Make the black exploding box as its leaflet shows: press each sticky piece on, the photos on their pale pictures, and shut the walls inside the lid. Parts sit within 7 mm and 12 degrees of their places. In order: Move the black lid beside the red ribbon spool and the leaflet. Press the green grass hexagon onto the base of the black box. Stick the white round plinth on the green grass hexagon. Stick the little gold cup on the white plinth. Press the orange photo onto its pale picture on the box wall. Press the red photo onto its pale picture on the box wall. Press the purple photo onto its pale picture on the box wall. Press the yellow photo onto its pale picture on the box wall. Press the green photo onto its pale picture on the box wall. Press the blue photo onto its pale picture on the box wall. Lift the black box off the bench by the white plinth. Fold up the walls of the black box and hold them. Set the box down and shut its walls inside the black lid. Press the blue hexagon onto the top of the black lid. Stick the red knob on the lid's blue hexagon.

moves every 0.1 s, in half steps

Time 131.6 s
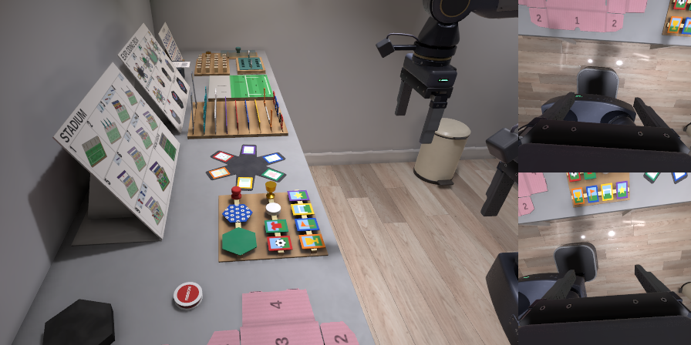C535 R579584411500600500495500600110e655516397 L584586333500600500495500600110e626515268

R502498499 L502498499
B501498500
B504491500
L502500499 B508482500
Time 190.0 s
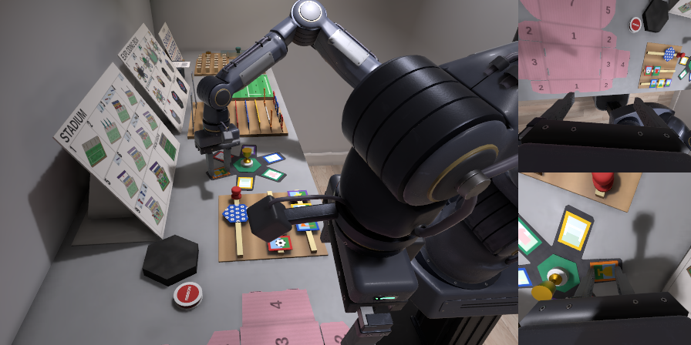C535 R476644458500600500411500454036e534553500 L523584315499596526495474596110e596518329

R501492502
R502470499
R503436496e517478502
R509416491
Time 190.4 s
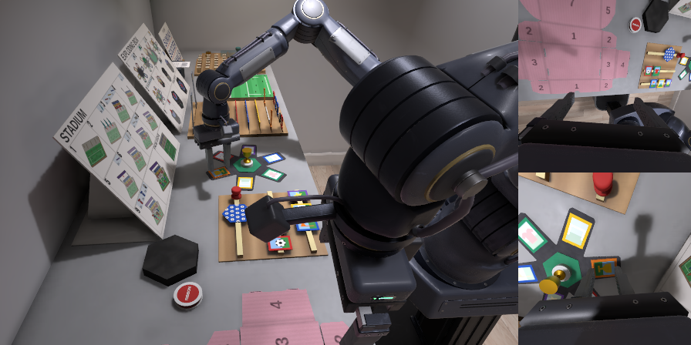C535 R476637457500600500411500454036e536550500 L523584315499597526495474596110e596518329

R518426475500504500500
R528450451500508500523
R543476423500514500500
R553492404500516500500
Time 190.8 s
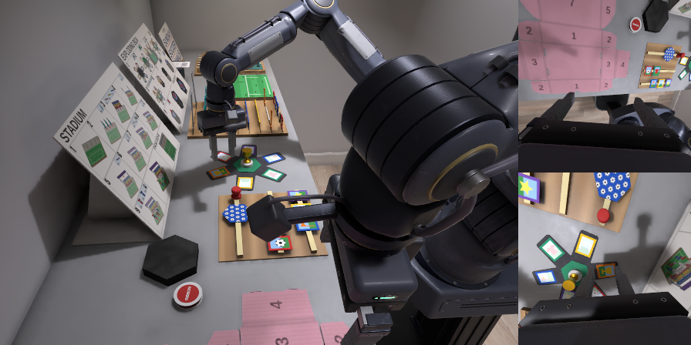C535 R481626448500600500409500459036e539544496 L523584315499597526495474596110e596518329

R558498392500516500500
R563498388500518500500
R564500387500518500500e484492445
R564500387498518501500
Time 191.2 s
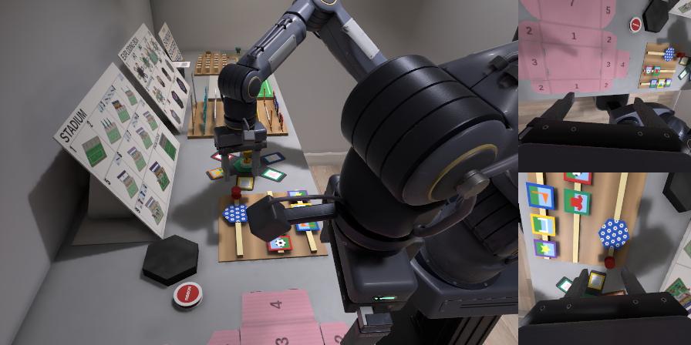C535 R494626424499600501404500471059e536540484 L523584315499597526495474596110e596518329

R562500390497518499500
R563500388499518498500
R560500391500518500500
R558504399500516500500
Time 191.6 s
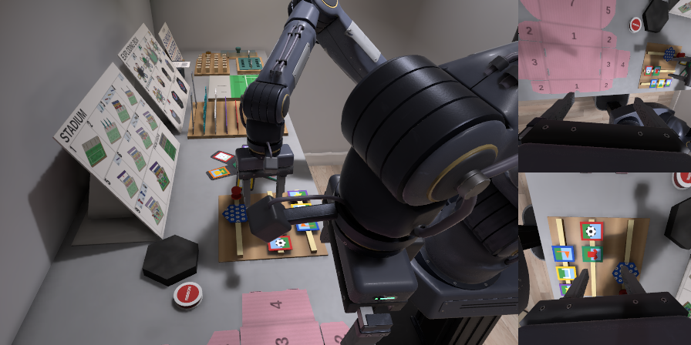C535 R506626401500600501401500483059e534539469 L523584315499597526495474596110e596518329

R546518421498512501500
R533532442498510501500e484518452
R520528469
R510516488
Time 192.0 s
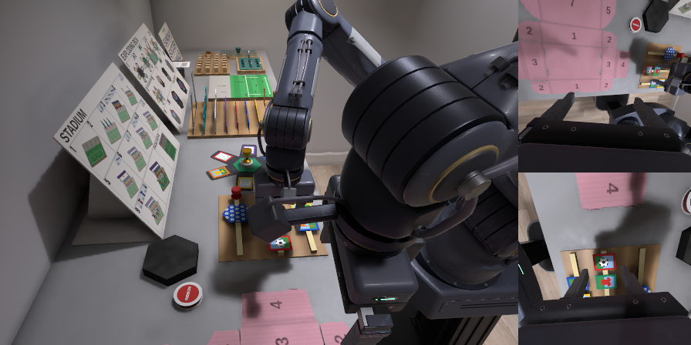C535 R514632388499600501400500491059e531542457 L523584315499596526495474596110e596518329

R504506498
hold
hold
hold
R501506502
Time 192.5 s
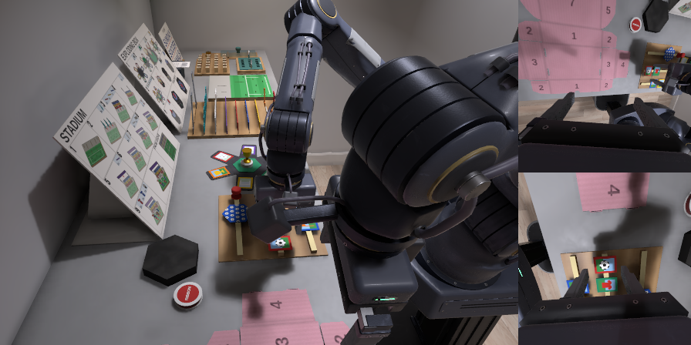C535 R514633387499600500400499491059e531542457 L523584315499596526495474596110e596518329

R501516502499502498500
R501530502
R498538501
R500534500
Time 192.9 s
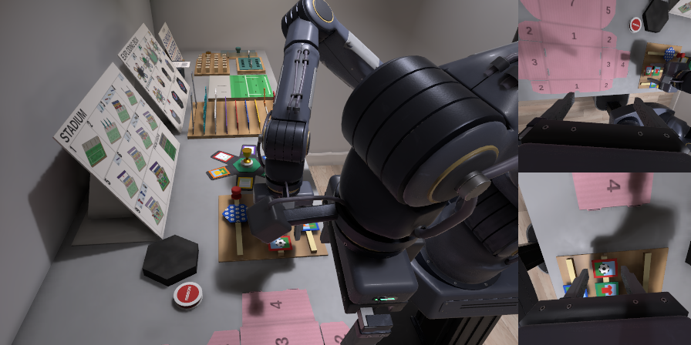C535 R514638387500600500400500491059e529545456 L523584315499596526495474596110e596518329

R500520500500500500497
R501508502
R502502504
hold
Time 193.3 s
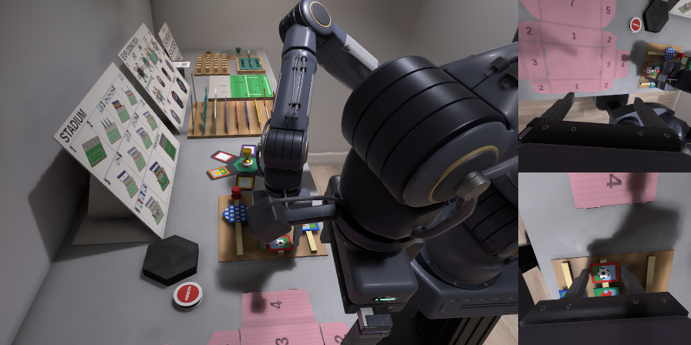C535 R514641387501600500400501491059e528546455 L523584315499596526495474596110e596518329

R501498502498500501497
R501498502498500501497
hold
R503500501500500500497
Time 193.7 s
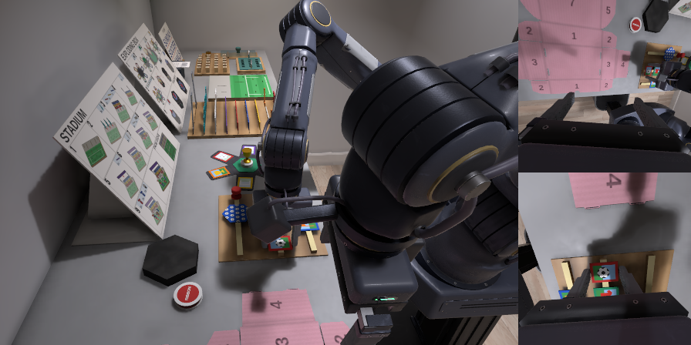C535 R514641387500600500400500491053e528546455 L523584315499596526495474596110e596518329

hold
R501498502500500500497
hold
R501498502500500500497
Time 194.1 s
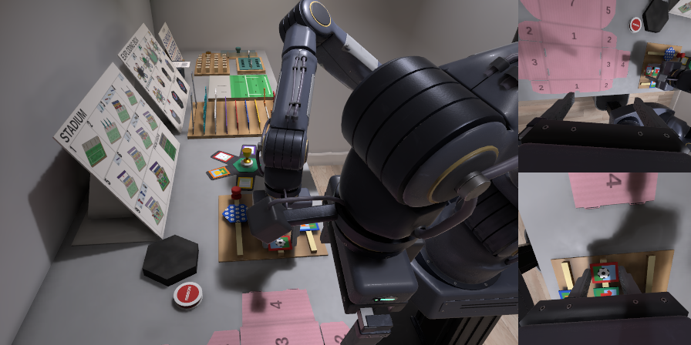C535 R513641387500600500400500491050e528546455 L523584315499596526495474596110e596518329

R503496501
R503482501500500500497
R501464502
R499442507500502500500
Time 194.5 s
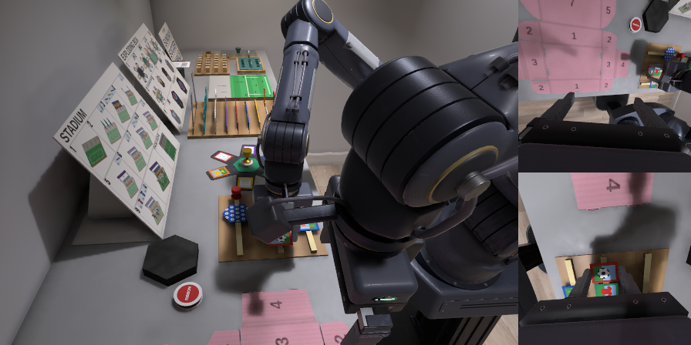C535 R514637387500600500400500492050e529545456 L523584315499596526495474596110e596518329

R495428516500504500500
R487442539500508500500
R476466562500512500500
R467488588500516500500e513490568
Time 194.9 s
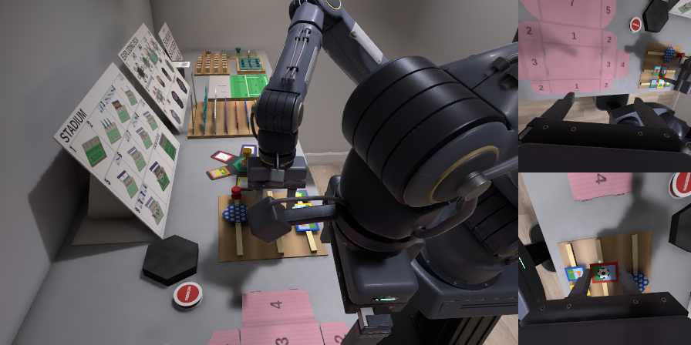C535 R510626396500600500400500498050e534539463 L523584315499596526495474596110e596518329

R458496608500522500500
R457500620500524500500
R455498621500524500500
R454498619500524500500
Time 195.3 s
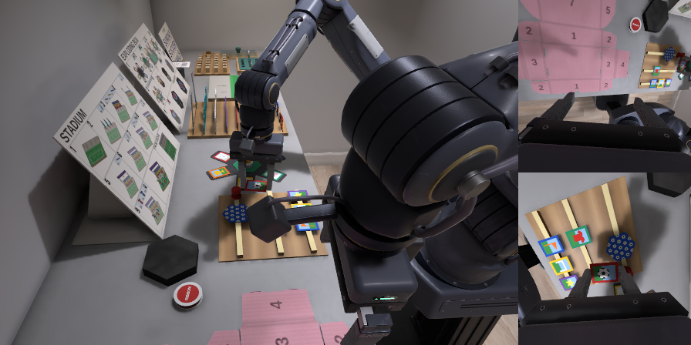C535 R500626421500600499401500515050e539536480 L523584315499596526495474596110e596518329

R453500620502524499500
R454500622502524499500
R454500622500524500500
R454500622501524502500e519508549
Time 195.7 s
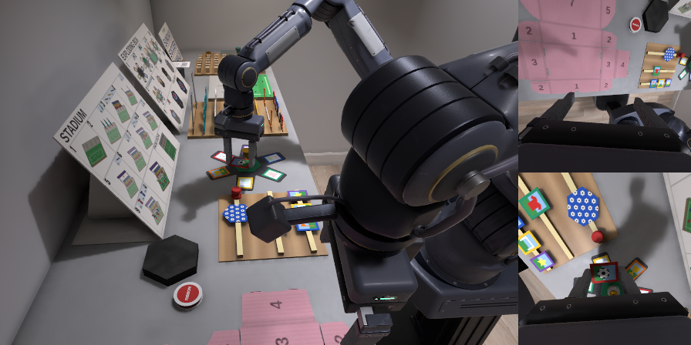C535 R490626446501600499405501532050e544536491 L523584315499596526495474596110e596518329

R454500622501526502500
R454500619500524500500
R456502614500524500500
R462514599502520499500
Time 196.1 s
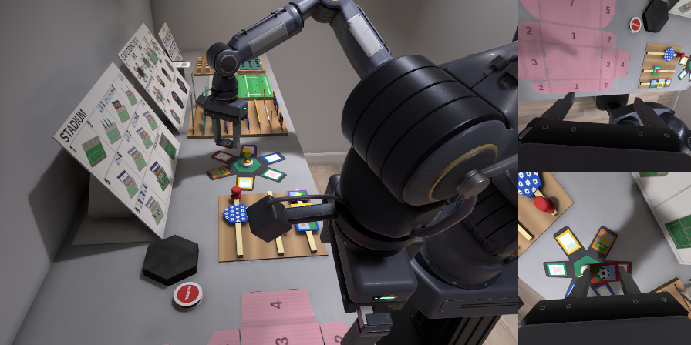C535 R480627471501600499413501549050e547538499 L523584315499596526495474596110e596518329

R472528576503516501500
R482546548501510502500
R491554525
R498544508
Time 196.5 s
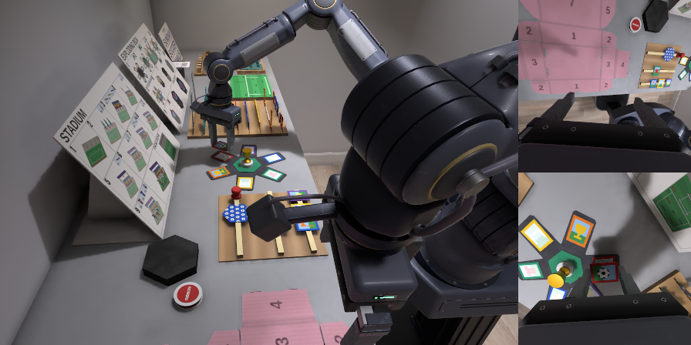C535 R477637479500600499416501554050e544543502 L523584315499597526495474596110e596518329

R501522502
R502508499
R502500499
hold
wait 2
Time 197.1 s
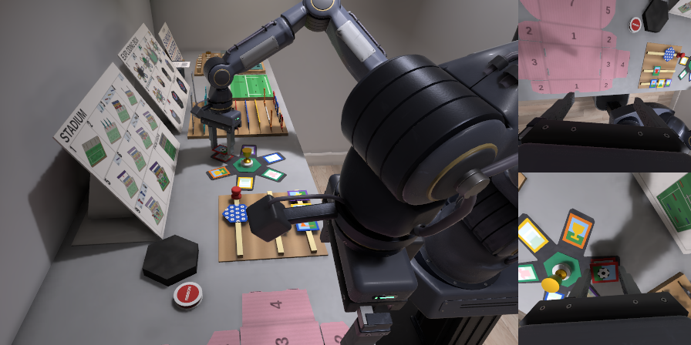C535 R477639479500600500416500554050e543545502 L523584315499597526495474596110e596518329

hold
R502498499
hold
R502498499
R502498499
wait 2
R503504501
R503512501
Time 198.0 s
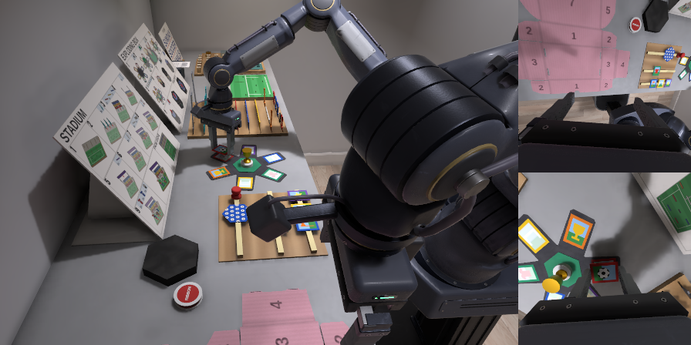C535 R477639479500600500416500554050e543545502 L523584315499597526495474596110e596518329

R504520500
R504524500
R503518501
R503508501502500499508
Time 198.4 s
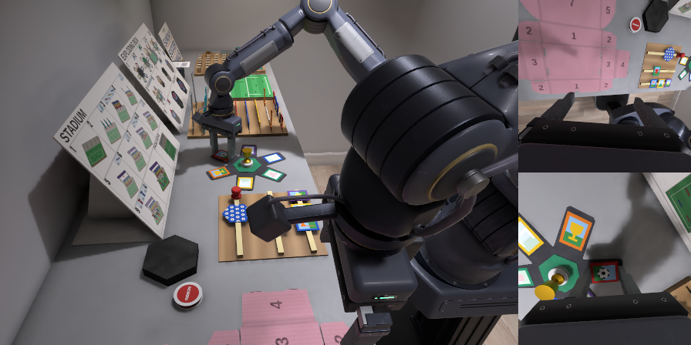C535 R477643479500600500416500554050e541546503 L523584315499597526495474596110e596518329

hold
hold
hold
hold
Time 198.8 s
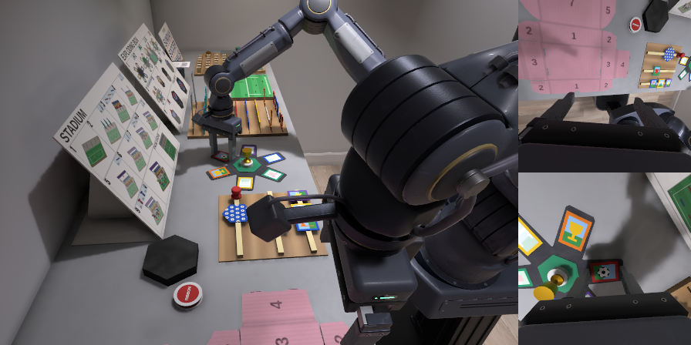C535 R477644479501600500416500554058e541546502 L523584315499597526495474596110e596518329

hold
hold
R500492500
R501486502498500501497
R503488501
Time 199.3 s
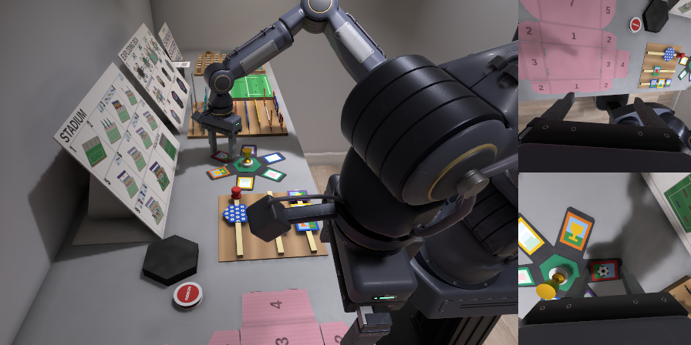C535 R477642479500600500416500554058e542546502 L523584315499597526495474596110e596518329

R503494501
hold
hold
R502500499500500500497
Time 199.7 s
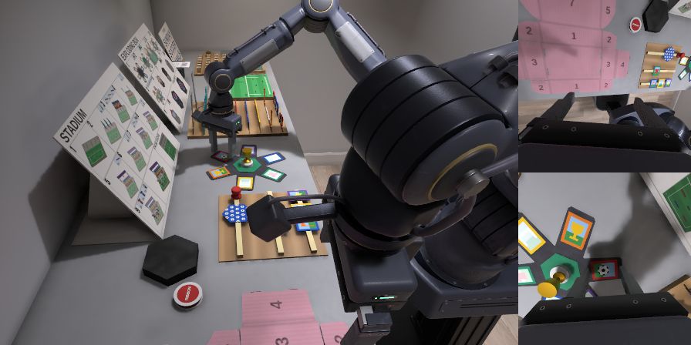C535 R477642479500600500416500554052e542545502 L523584315499597526495474596110e596518329

hold
R503500501500500500497
hold
R501498502500500500497
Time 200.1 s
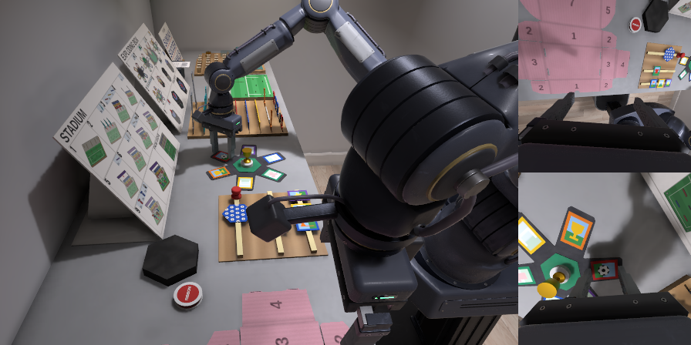C535 R477642479500600500416501554046e542546503 L523584315499597526495474596110e596518329

R500498500
R502498499500500500497
hold
R503498501501500502497
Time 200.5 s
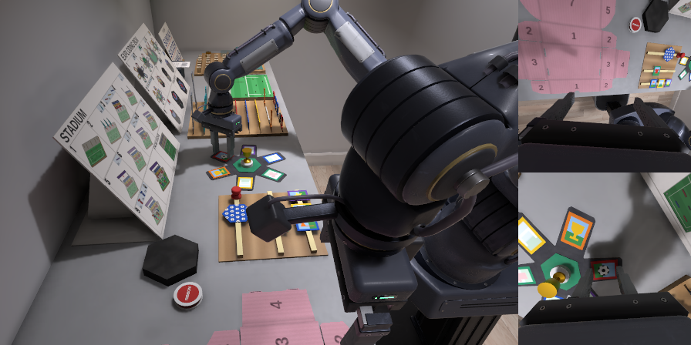C535 R477642479501600500416501554040e542546502 L523584315499597526495474596110e596518329

hold
R500498500500500500496
R500500500e497508506
R502504499
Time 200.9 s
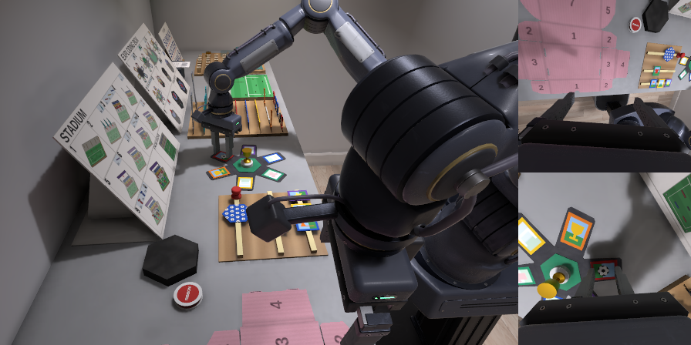C535 R477642479500600500416500554036e542546503 L523584315499597526495474596110e596518329

R503510501
R502512499
R502510499
R503508501
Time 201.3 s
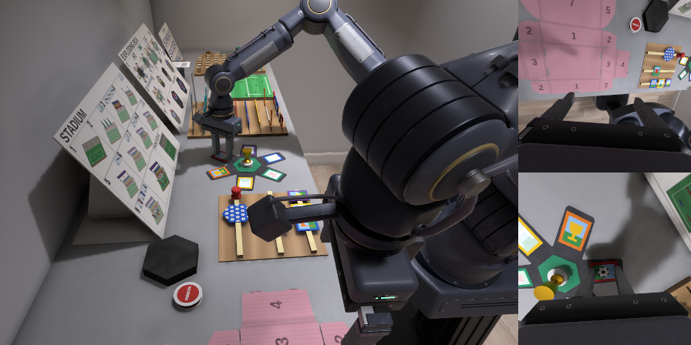C535 R477644479500600500416500554036e541547503 L523584315499597526495474596110e596518329

hold
hold
R503490501
R502470499
R503436496
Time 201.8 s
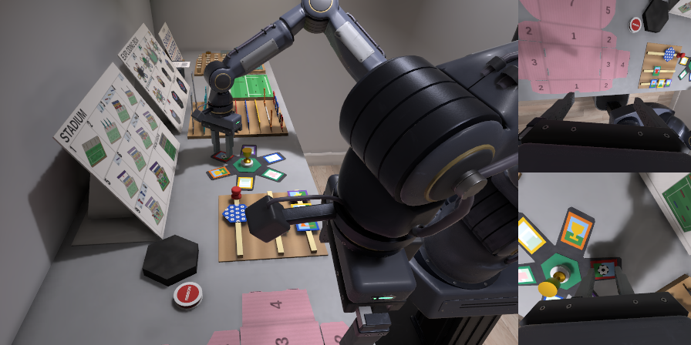C535 R477640479500600500416500554036e542546503 L523584315499597526495474596110e596518329

R509416491500498500500
R525426478500492500500
R540450461500486500523
R560474439500478500500
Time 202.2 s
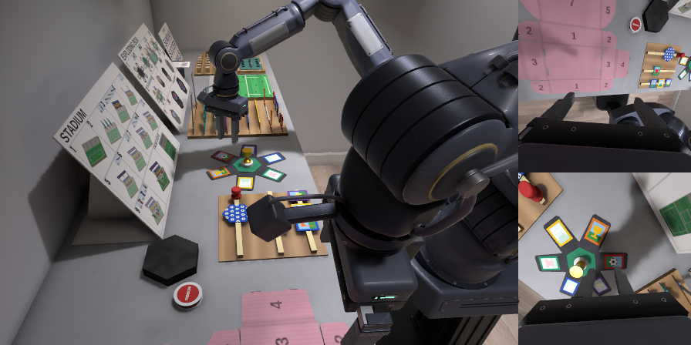C535 R483626473500600500412500548036e549538501 L523584315499597526495474596110e596518329

R579490422500472500500
R589498412500468500500
R591500411500468500500
R590500409500468500500e517482484
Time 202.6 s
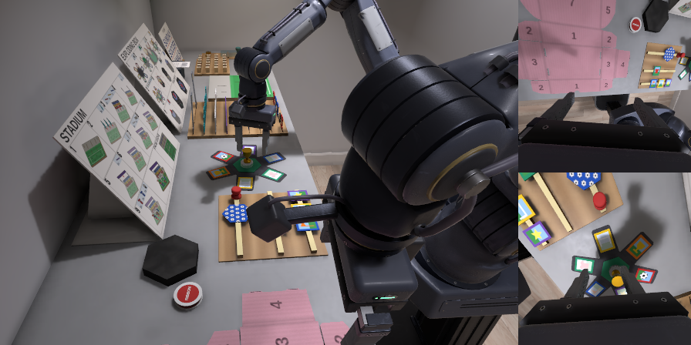C535 R501626455500600500404500526059e555531497 L523584315499597526495474596110e596518329

R590498409499466498500
R592498408499466498500
R591500411499468498500
R580510421500472500500
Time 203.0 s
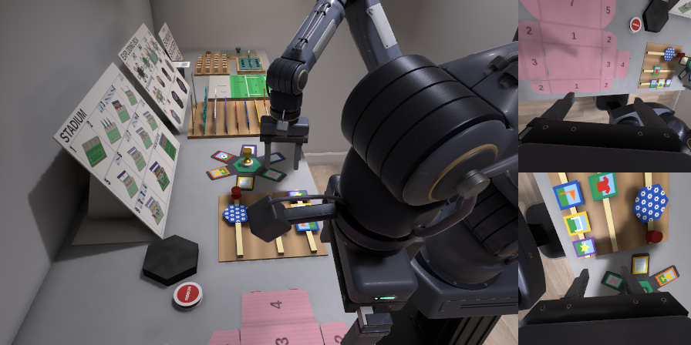C535 R520626436500600501400500503059e557528493 L523584315499597526495474596110e596518329

R565520434498476501500
R541528458499484498500
R525530475499490498500
R511518492
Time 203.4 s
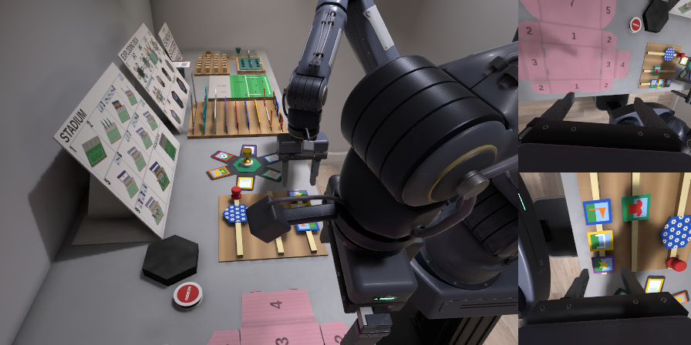C535 R527632428500600501400500492059e552529487 L523584315499597526495474596110e596518329

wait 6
R501500502
hold
hold
hold
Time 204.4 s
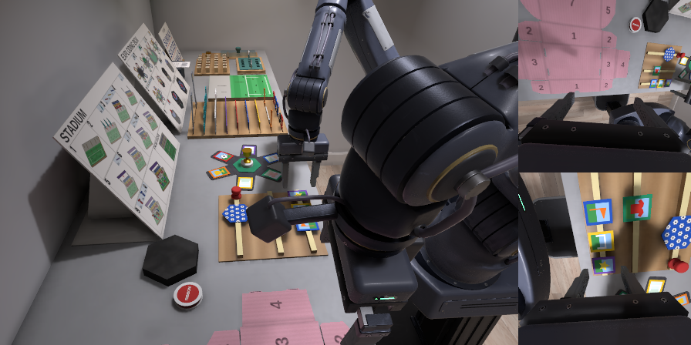C535 R527632428500600500400500492059e551529487 L523584315499596526495474596110e596518329

R503508501
R504516503
R504530503
R502538504498498501500
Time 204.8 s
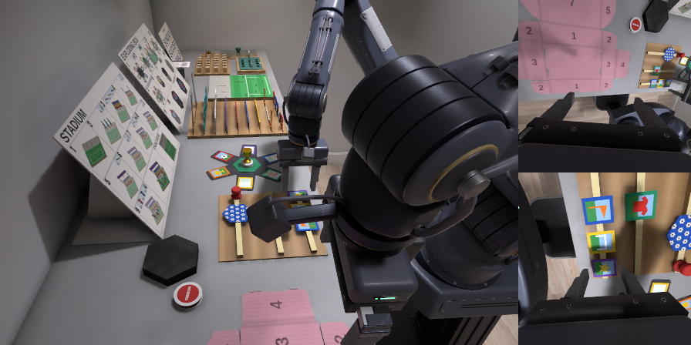C535 R528637428500600500400500492059e549530487 L523584315499596526495474596110e596518329

R502536504
R503524501
R503510501
R503502501500500500497
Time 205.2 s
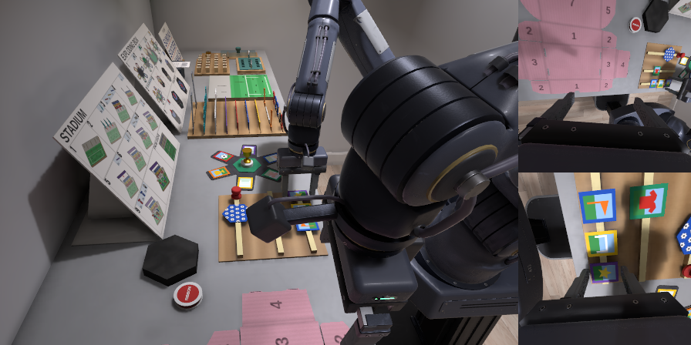C535 R528641428500600500400500492059e546532485 L523584315499596526495474596110e596518329

hold
hold
R501500502500500500497
hold
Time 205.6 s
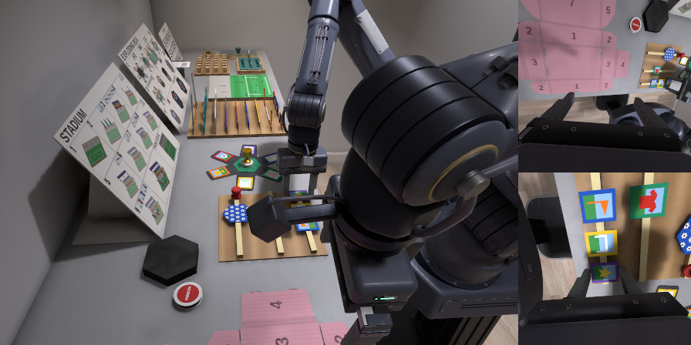C535 R528642428500600500400500492053e546532485 L523584315499596526495474596110e596518329

R501498502500500500497
hold
R500498500501500502497
hold
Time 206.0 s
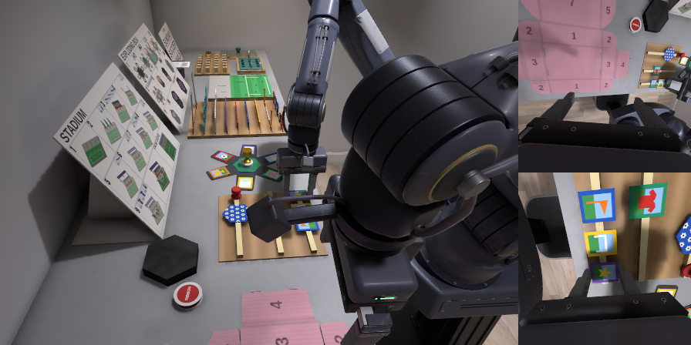C535 R528641428500600500400500492050e546532485 L523584315499596526495474596110e596518329

R503500501500500500497
R503496501
R503482501500500500497
R501464502
